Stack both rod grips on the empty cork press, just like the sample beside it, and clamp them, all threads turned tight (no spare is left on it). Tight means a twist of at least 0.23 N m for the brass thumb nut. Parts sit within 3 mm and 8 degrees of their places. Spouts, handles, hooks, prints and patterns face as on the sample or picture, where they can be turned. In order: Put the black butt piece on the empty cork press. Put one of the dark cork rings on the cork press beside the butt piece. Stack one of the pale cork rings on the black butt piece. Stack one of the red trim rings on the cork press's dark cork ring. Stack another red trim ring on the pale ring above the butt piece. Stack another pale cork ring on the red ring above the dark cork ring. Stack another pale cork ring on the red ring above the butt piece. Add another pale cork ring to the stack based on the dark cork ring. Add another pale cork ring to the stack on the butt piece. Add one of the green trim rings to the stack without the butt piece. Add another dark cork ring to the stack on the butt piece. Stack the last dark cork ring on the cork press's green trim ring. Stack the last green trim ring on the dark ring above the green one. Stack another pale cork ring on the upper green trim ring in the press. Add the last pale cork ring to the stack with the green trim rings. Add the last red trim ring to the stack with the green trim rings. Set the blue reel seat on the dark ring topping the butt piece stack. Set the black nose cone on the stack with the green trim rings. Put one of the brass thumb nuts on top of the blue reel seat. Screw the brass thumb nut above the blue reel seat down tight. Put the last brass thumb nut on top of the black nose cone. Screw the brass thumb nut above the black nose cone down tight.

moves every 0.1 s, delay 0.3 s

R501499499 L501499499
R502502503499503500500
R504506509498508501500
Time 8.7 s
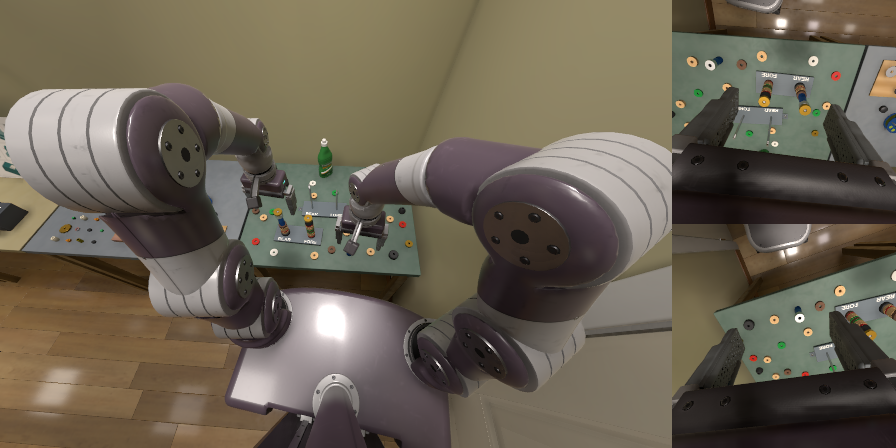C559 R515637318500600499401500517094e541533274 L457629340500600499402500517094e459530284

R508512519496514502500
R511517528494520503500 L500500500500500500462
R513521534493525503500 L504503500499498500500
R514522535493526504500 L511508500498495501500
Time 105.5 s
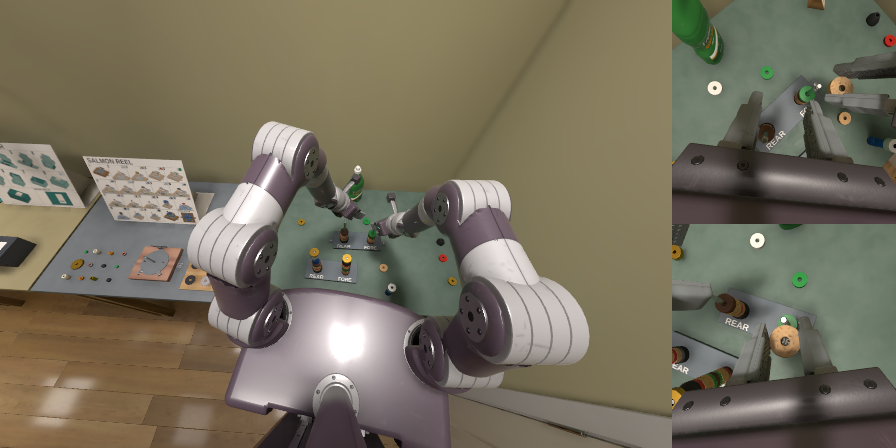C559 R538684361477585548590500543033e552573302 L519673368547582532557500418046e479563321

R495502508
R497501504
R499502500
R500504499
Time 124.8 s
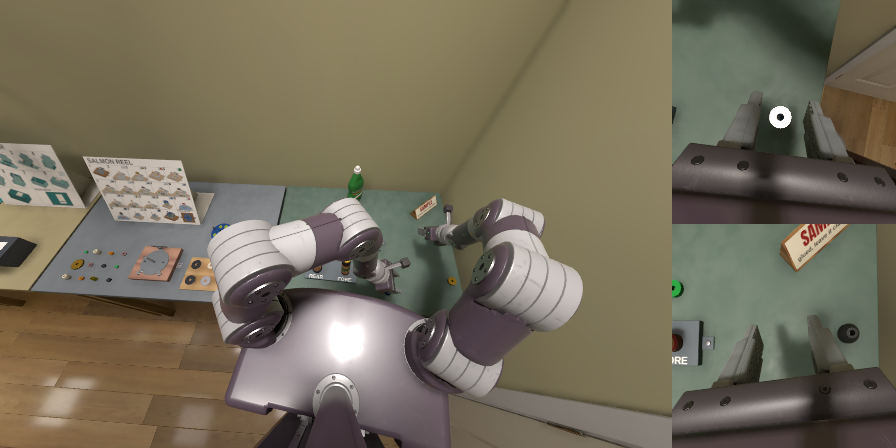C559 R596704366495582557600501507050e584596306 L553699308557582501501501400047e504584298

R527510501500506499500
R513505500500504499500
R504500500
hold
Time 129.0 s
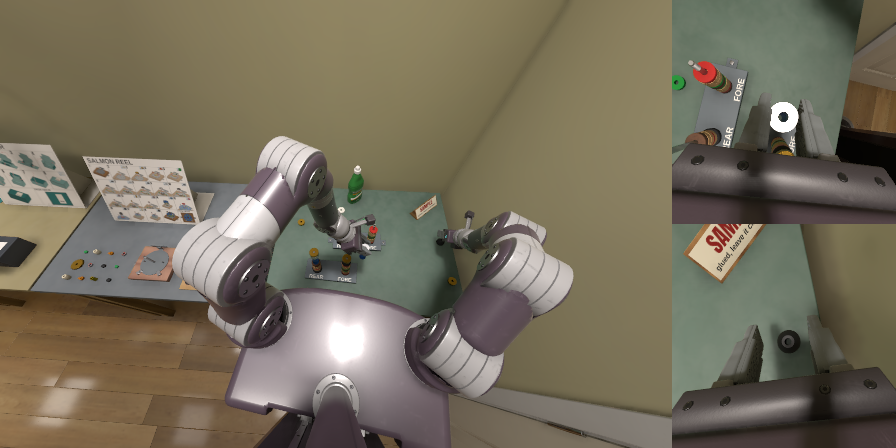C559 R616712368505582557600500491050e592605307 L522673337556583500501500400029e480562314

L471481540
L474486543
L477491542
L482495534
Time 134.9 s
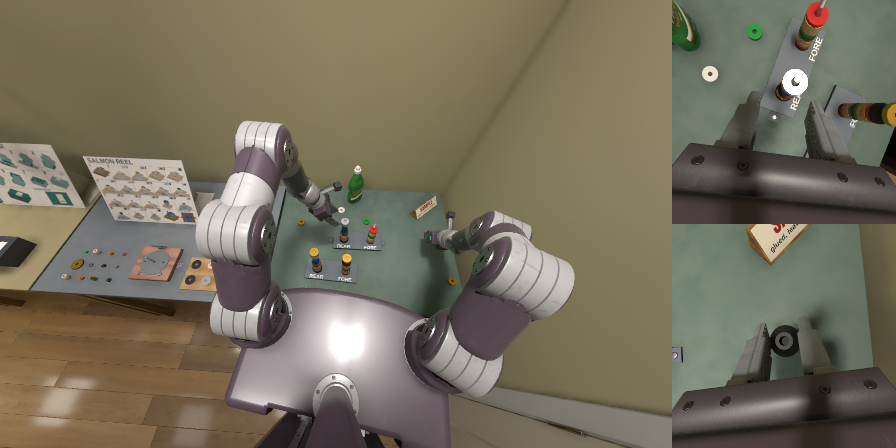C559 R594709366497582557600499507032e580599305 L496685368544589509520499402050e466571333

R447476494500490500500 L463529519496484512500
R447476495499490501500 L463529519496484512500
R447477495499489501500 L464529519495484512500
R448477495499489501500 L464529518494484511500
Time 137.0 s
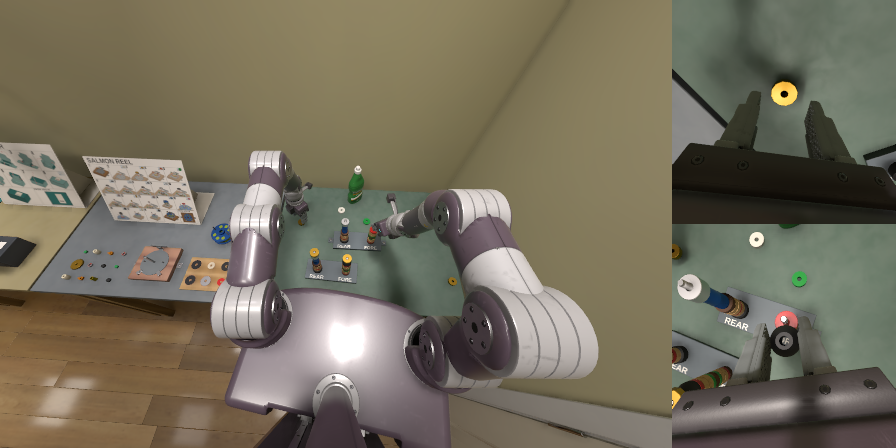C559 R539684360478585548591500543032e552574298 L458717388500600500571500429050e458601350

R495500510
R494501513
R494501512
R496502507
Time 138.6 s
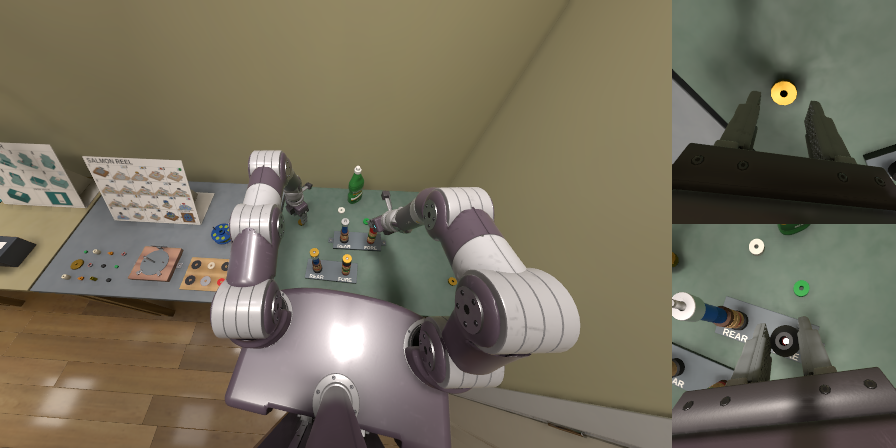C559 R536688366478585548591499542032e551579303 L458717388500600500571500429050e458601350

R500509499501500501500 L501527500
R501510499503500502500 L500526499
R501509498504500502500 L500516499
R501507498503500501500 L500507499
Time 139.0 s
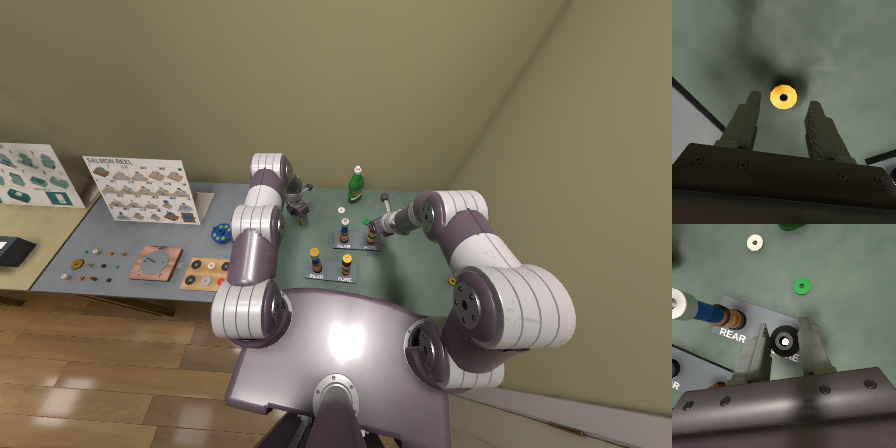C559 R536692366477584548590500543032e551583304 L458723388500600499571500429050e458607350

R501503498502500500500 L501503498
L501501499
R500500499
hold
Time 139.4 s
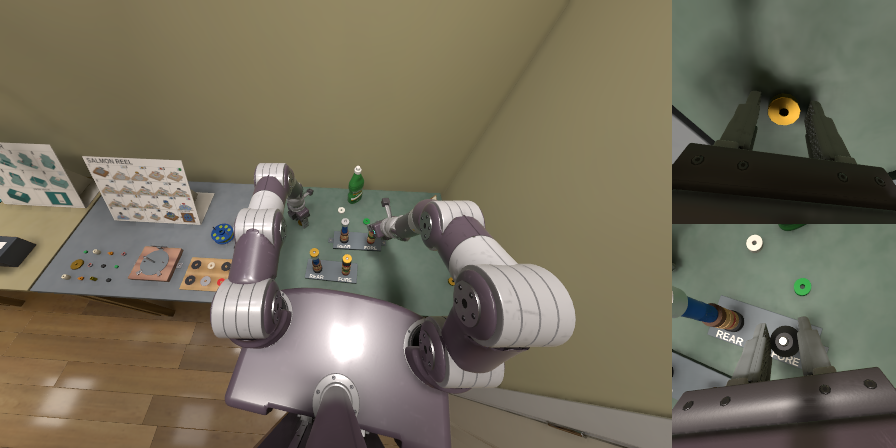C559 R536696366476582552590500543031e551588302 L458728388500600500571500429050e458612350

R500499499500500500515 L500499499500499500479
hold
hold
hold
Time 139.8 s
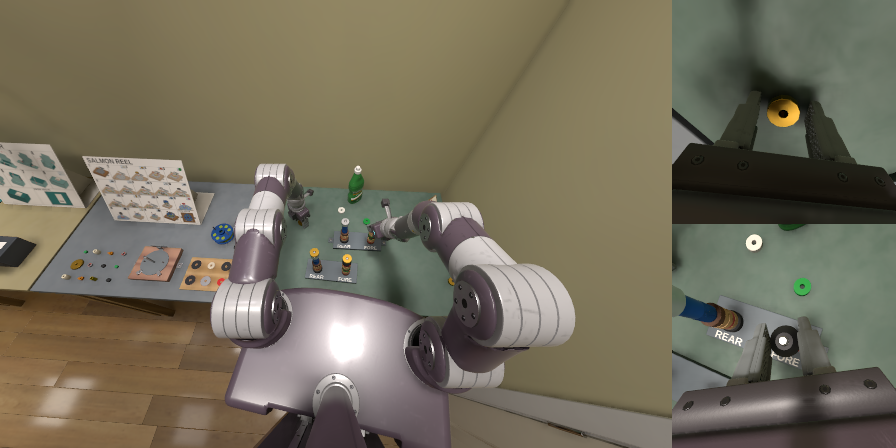C559 R536696366476582552590500543034e551588302 L458728388500600500571500430044e458612350

hold
L500499499500500500497
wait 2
R501489497 L501490499
R503479495500499500503 L503479497
R508471491499498500500 L511467493501500500500
R515473485496495499500 L520461487
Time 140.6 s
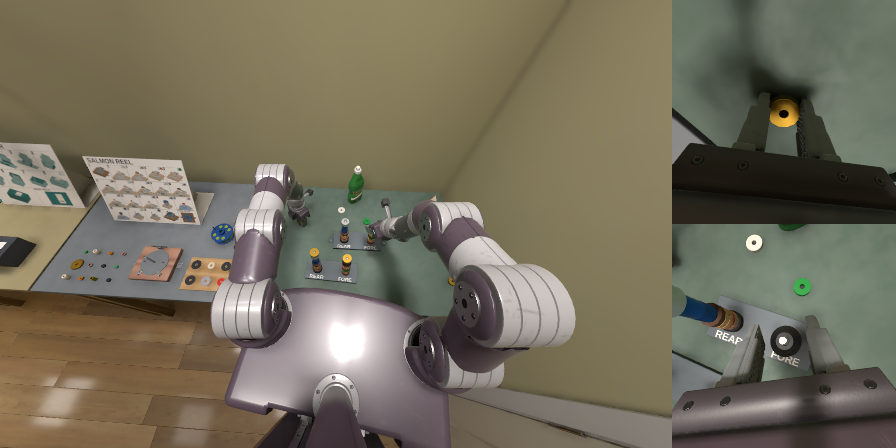C559 R537693365476582552590500543046e551586301 L458726388500600499571499430031e458611350

R527488480493491496500 L528458482
R538508475490487494500 L531459480
R544519473489485493500 L532461479
R544520473489485493500 L532462478
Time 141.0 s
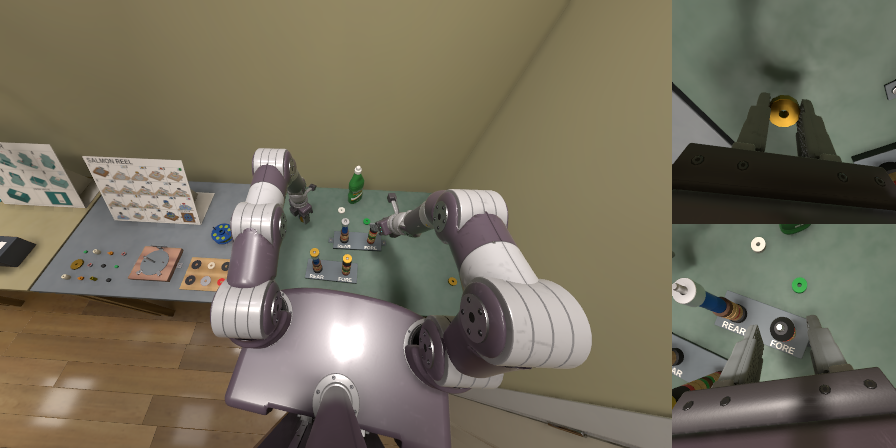C559 R545686360474586544586499551049e556575302 L467710383500600501571501430031e464594349

R544519472489485492500 L532461475
R544519472490485491500 L532462474
R545519472491485490500 L533464474
R545518472491485489500 L536468475
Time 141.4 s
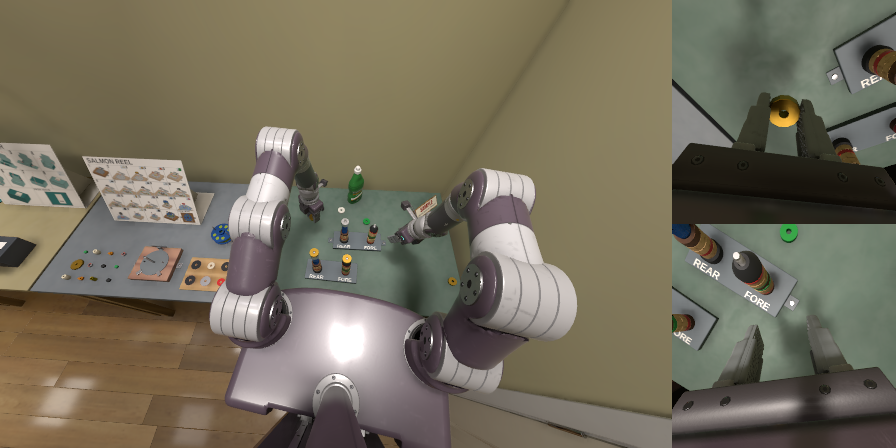C559 R560693350475593527574500567049e568574309 L478697375500600501572501430031e472577341

R545518473492485488500 L540473477
R545518474492486488500 L541478480
R542517476493487489500 L533486486
R539516478494487490500 L524493491
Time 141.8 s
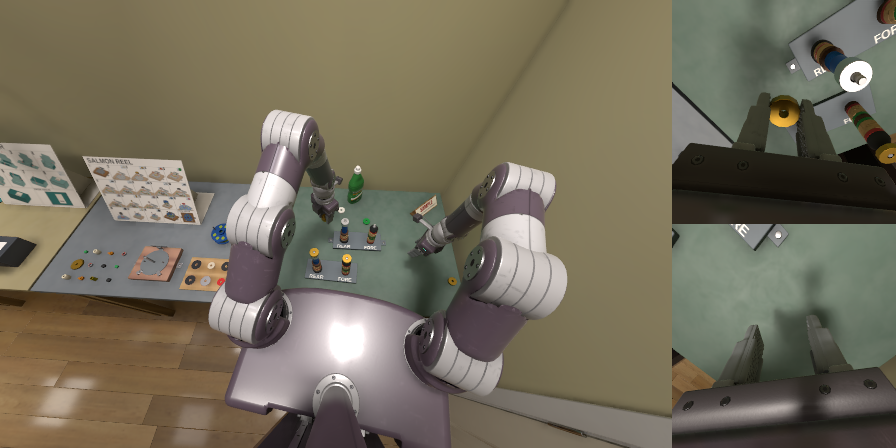C559 R579701340485598511558500582049e580577314 L493683366500600501571501430031e481565332

R533513480495489490500 L514497495
R526511483497491491500
R521509486498492493500
R521508487497492493500
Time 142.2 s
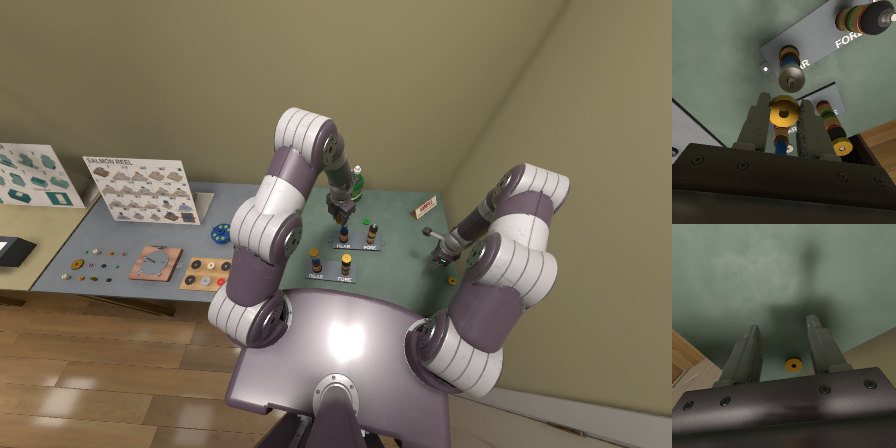C559 R596707331497600501542500591049e589581317 L504680362499600500571501430031e487562328

R527508486497492492500
R536511482497489490500
R538512481497488489500e506520479 L500499499
R531510484498490490500e503518482 Le499503498
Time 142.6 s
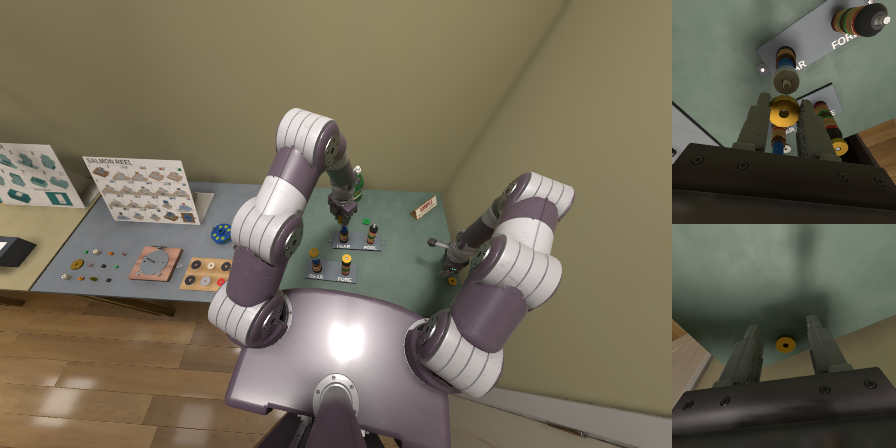C559 R606711326507600498531500595049e592586313 L504680362500600500571500430031e488562328

R519506490499493493500e500512488 Le501501499
R509501495e499505495
Re499503500
hold
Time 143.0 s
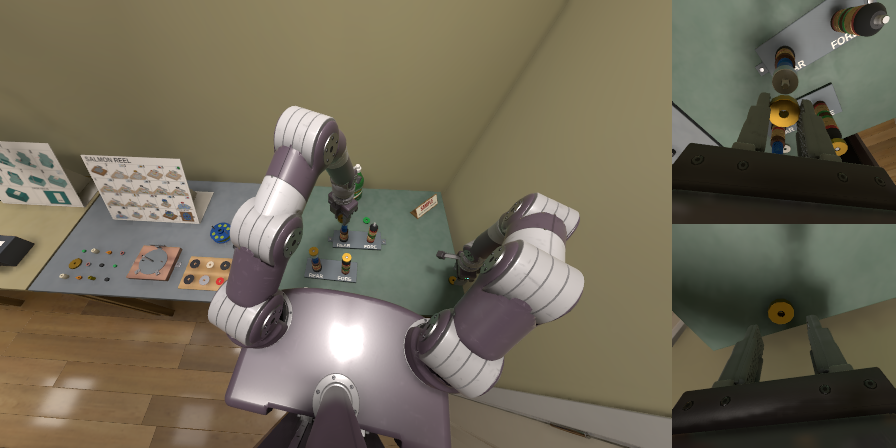C559 R618714320519598497517499598049e594591306 L504678362500600500571500430031e487561328

hold
hold
hold
R498499499 L498499499
L497499499
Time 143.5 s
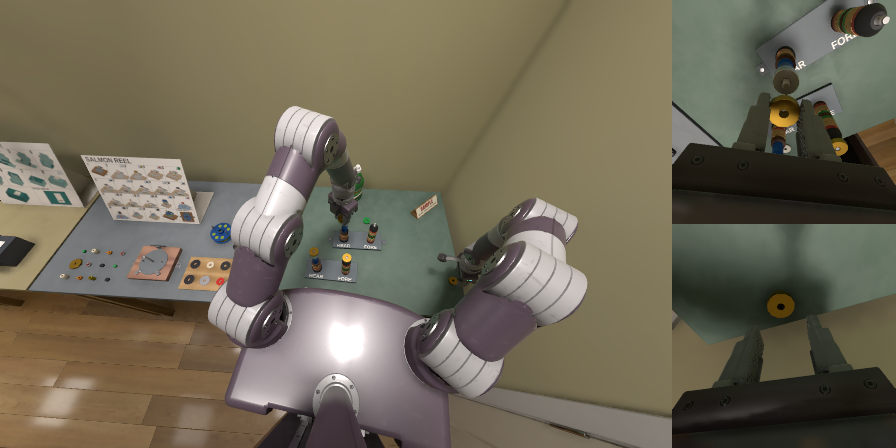C559 R619714319520598497517499599049e594591305 L504678362500600500571500430031e487561328

hold
hold
hold
L502499503
L506500506
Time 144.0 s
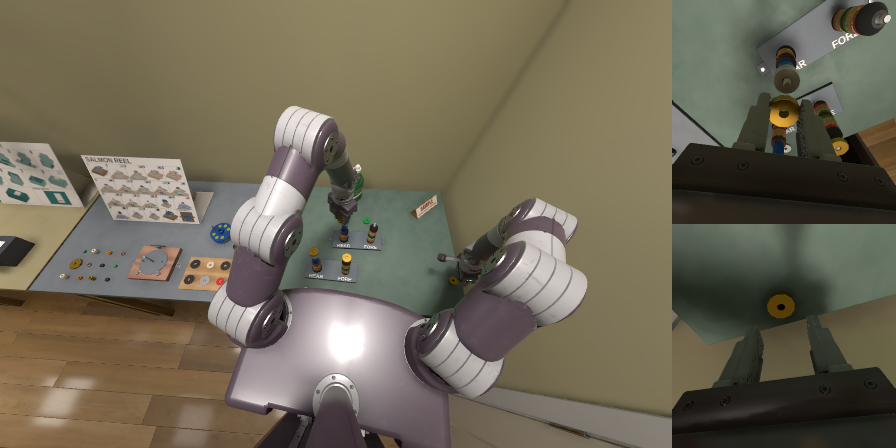C559 R619715320520598497517499599049e594591305 L504678362500600500571500430031e487561328

L507501507
L506501507
L504501505
L502503502
L500503500
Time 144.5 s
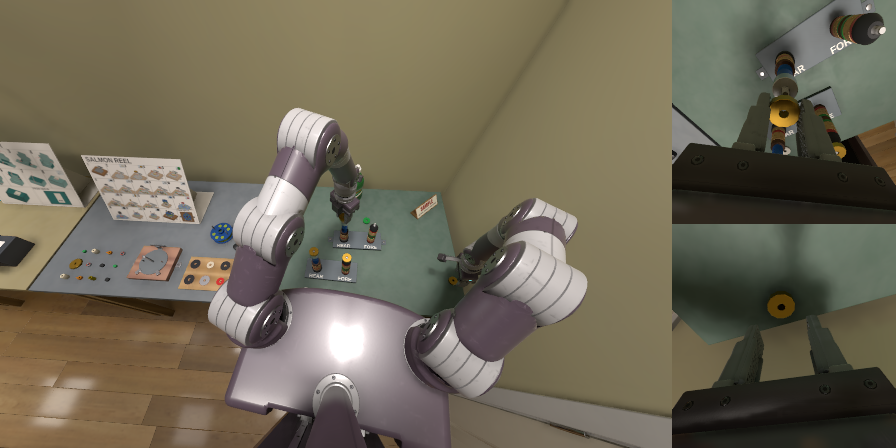C559 R619715319520598497517499599049e594591305 L506678364500600500571500430031e488563329

L499504499
L499505499
L499506499
L499504499
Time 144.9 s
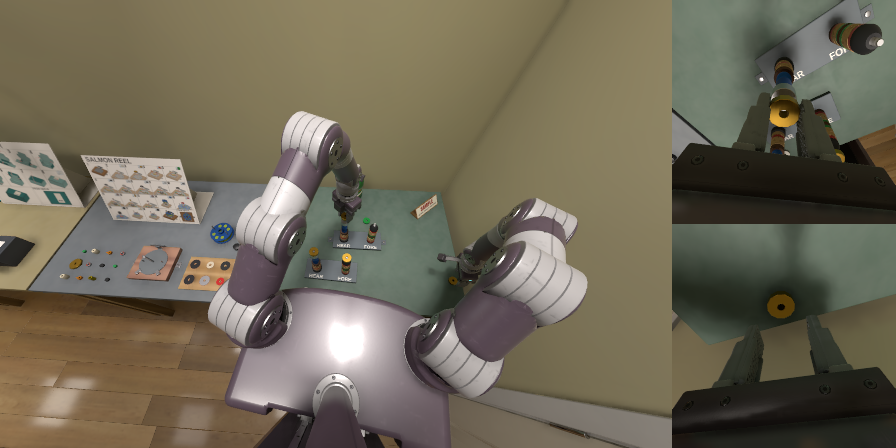C559 R619715319520598497517499599049e594591305 L508680365500600500571500430031e489565330

hold
hold
L499500499500523500500
L499501499500546500500
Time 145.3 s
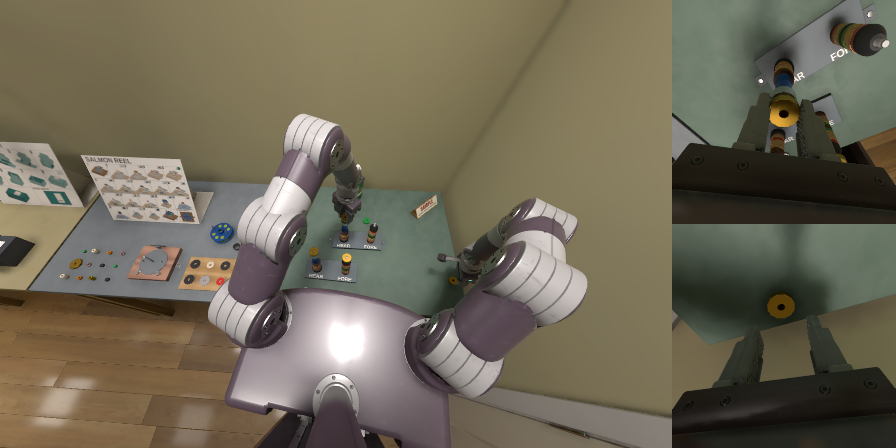C559 R619715319520598497517499599049e594591305 L508682365500600500571500430031e489567330

L499501499500556500500
L499500499500557500500
L499500499500557500500
L499500499500556500500
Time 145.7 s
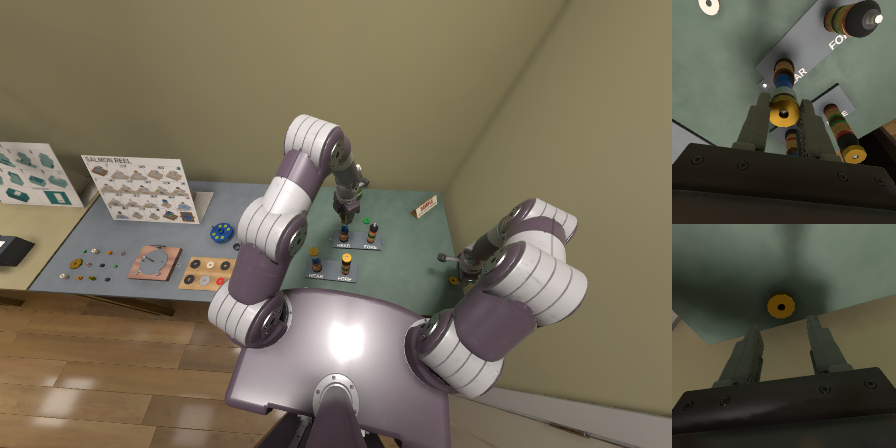C559 R619715319520598497517499599049e594591305 L508683365500600500536500407031e490567331

L499500499501556500500
L499500499501557500500
L499500500500557501500
L499500500500557501500
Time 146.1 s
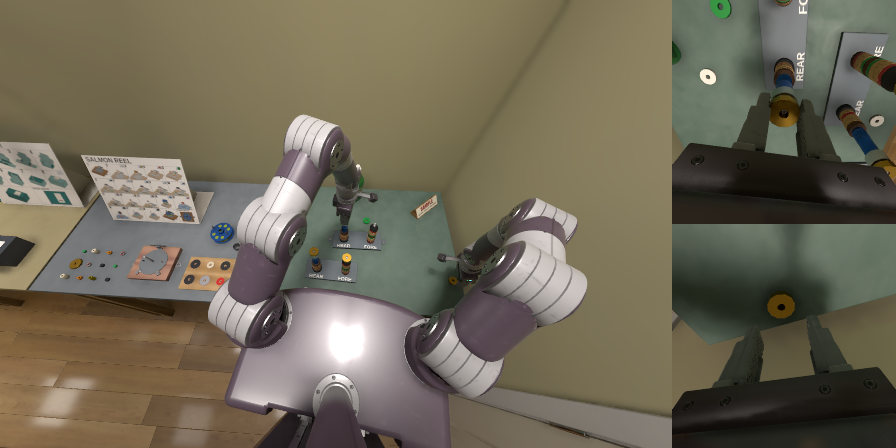C559 R619715320520598497517499599049e594591305 L508683365500600500457500410031e489567331

L499500500501556500500
L499500500501556500500
R499499500 L499500500501556500500
L499500500500557500500
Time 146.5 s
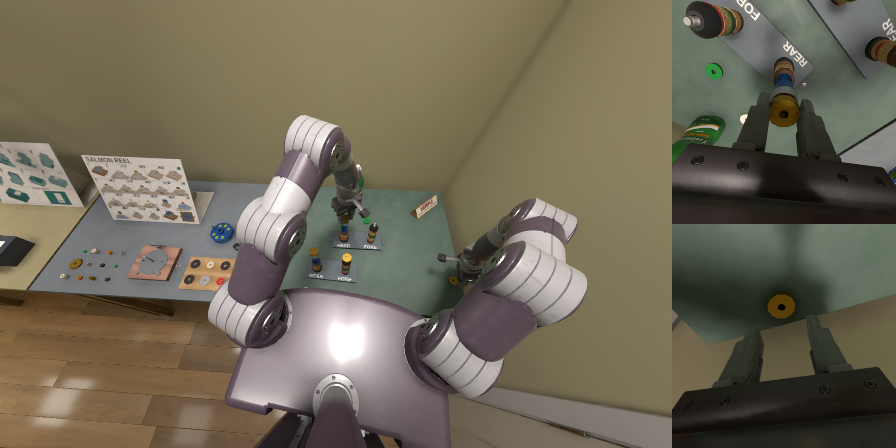C559 R619714320520598497517499599049e594591305 L508683365500600500404500471031e489567331

L499500500500557500500
L499500500501556500500
L499500500501556500500
L499500500501557500500
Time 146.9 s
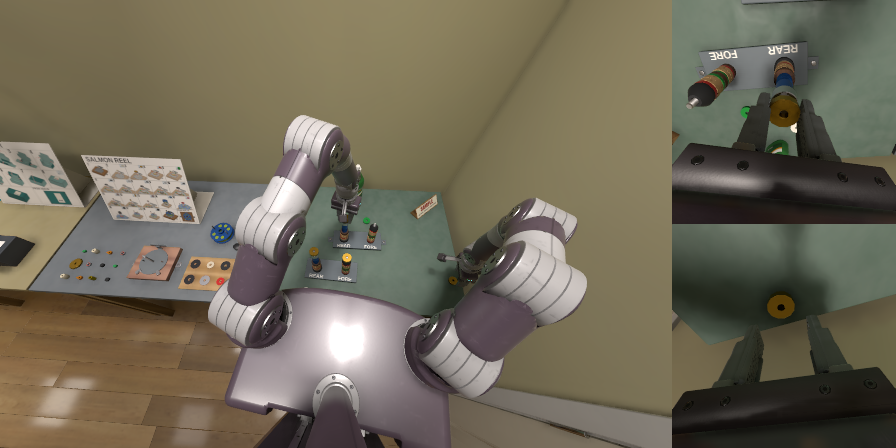C559 R619714320520598497517499599049e594591305 L507683365500600499419501559031e489567331

L499500500501557500500
L499500500501556501500
L499500500501557501500
L500500500501557500500
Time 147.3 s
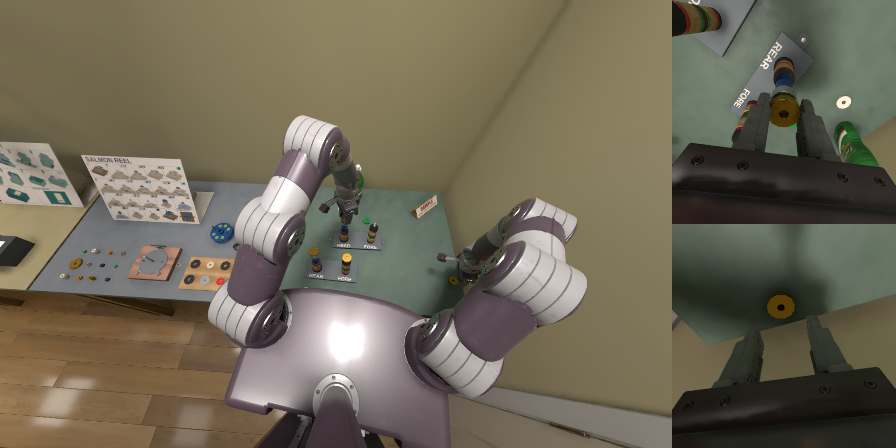C559 R619714320520598497517499599049e594591305 L507683365500600499478501598031e489567331

L500500500501557500500
L500500500501556500500
L500500500501556500500
L500499500501557500500
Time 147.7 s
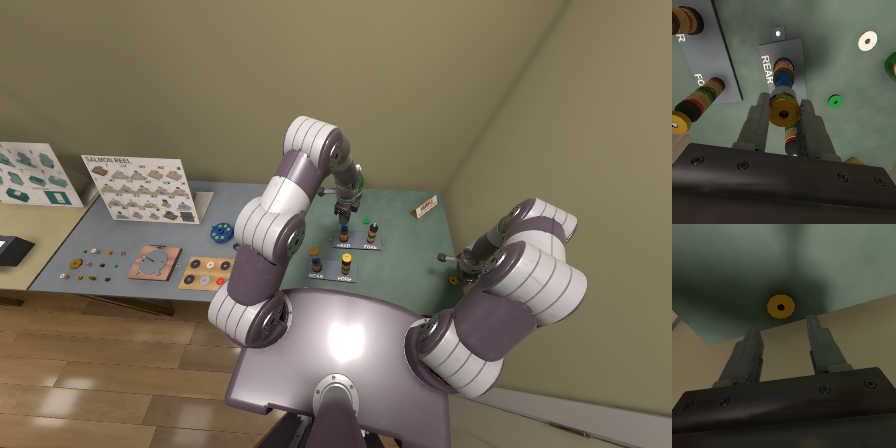C559 R619714320520598497517499599049e594591305 L507683365500600500565501576031e489567330

L500499500501557500500
L500499499501553500512
L499499499501534500500
L499499499500513500500
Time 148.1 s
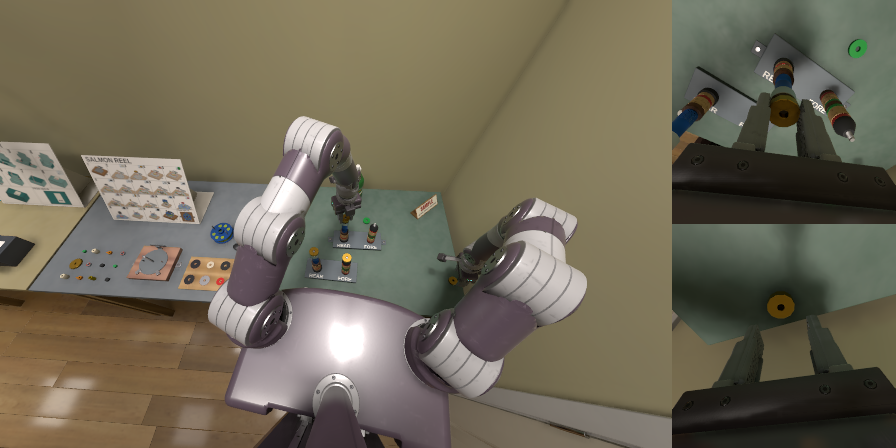C559 R619714320520598497517499599049e594591305 L507683365500600500599500514031e489567330

hold
L499499500500496500500
L499499500500476499500
L498500499500455499500
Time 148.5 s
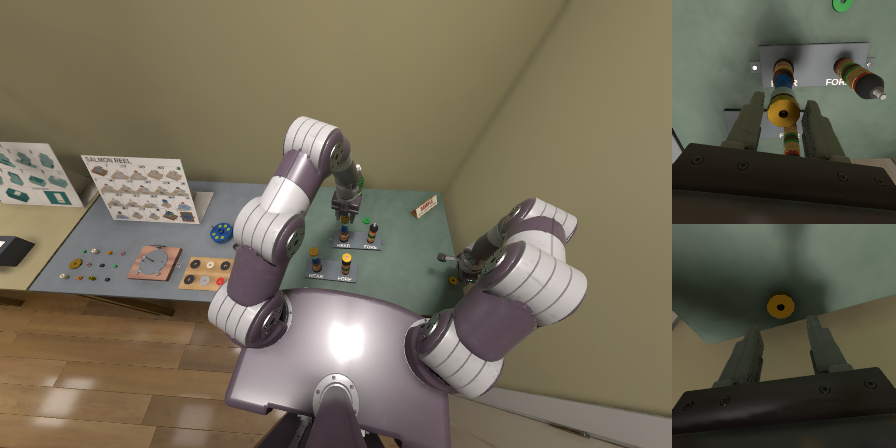C559 R619715320520598497517499599049e594591305 L508683365500600500596500473043e489567330

L498500499500445500500
L498499499500443500500
L499499499500442500500
L499499499500442500500
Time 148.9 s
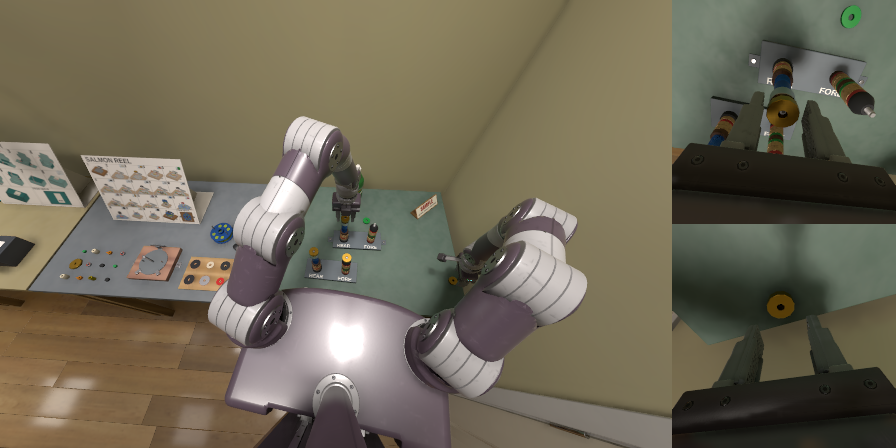C559 R619714320520598497517499599049e594591305 L507683365500600500599500516043e489568330

L499499499500442500500
L499499498500443499500
L499499498500443499500
L498499499500442500500
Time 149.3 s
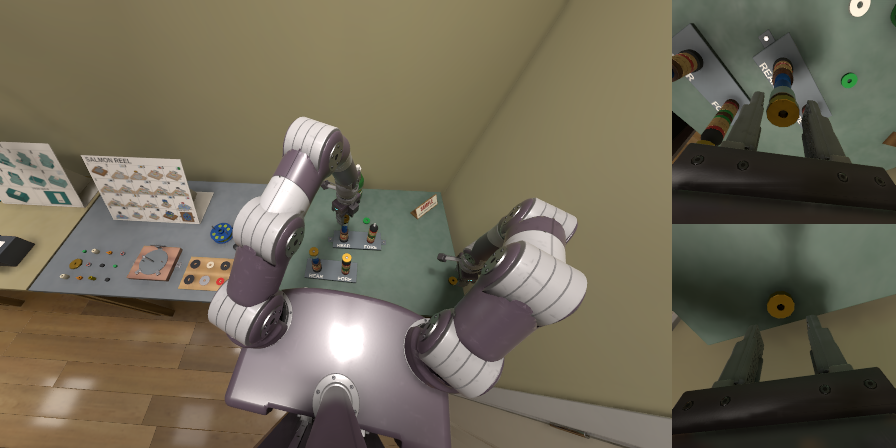C559 R619715320520598497517499599049e594591305 L507683366500600500554500584043e489568330

L498500499500442500500
L499500498500443499500
L499499499500443499500
L499499499499442499500
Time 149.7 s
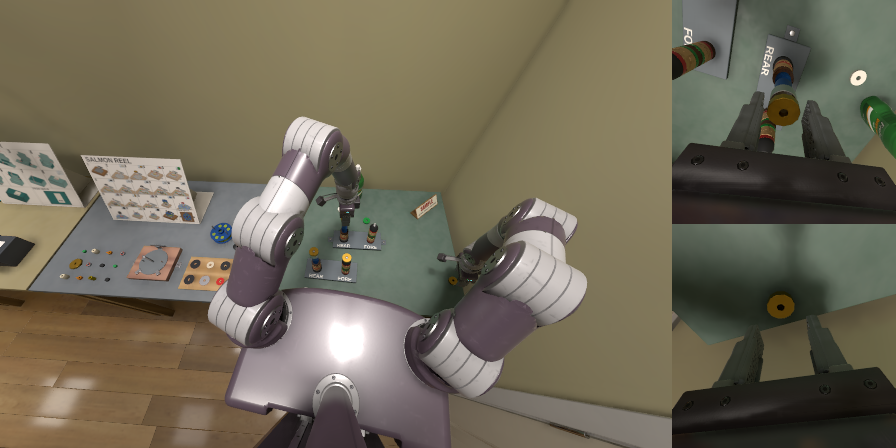C559 R619714320520598497517499599049e594591305 L507683365500600500474500596043e489567330

L499499499499442499500
L500499499500442500500
L500499499500443500500
L499499499500443499500
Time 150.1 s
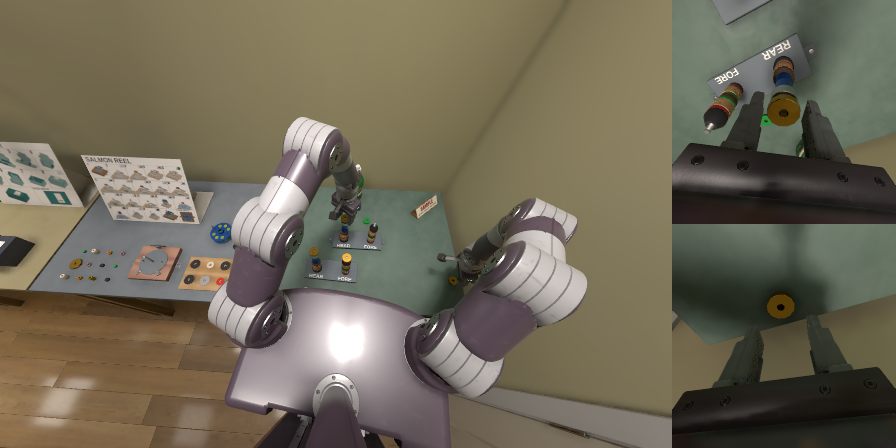C559 R619715320520598497517499599049e594591305 L507683365500600500411500545043e489568330

L499499500500443499500
L499499500500442499500
L499499499500443500500
L499499499500443500500
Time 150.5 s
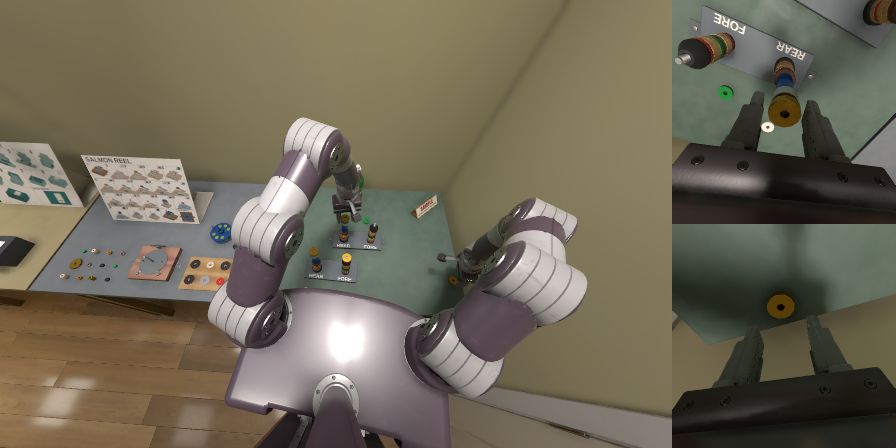C559 R619715320520598497517499599049e594591305 L507683365500600500407500464043e489568330

L499499499500442499500
L499499500500442499500
L499499500500442500500
L499500499500442500500
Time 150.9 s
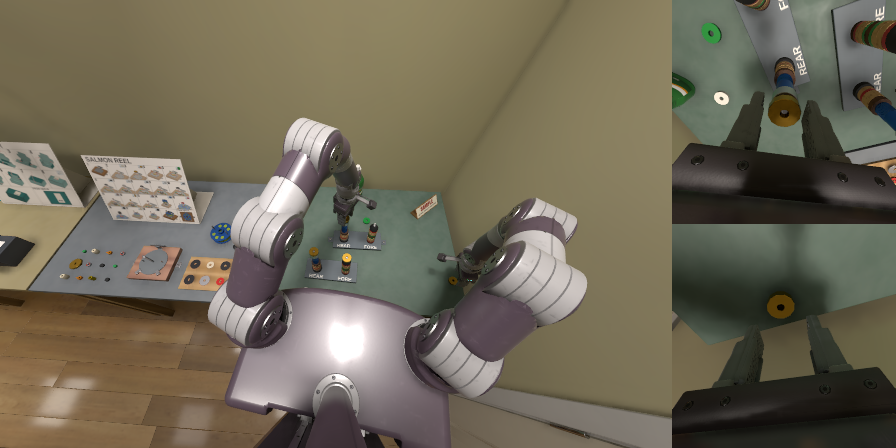C559 R619715320520598497517499599049e594591305 L508683365500600500463500407043e489568330

L499500499500443499500
L498499500500447499486
L498499500500465500500
hold
